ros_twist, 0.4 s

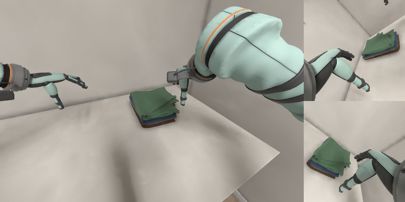R 584 -90 243, 26 2 -97, 96 6 26, 81, tips 13 -10 103, 18 89 104, 3 90 105. L 590 278 222, 30 -16 -94, -84 42 -34, 81, tips 13 11 103, 18 -89 104, 3 -89 105. Base. Head 0 12. Camera 281 1 399, 84 0 -54, 0 -100 0

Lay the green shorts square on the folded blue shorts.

finished: true
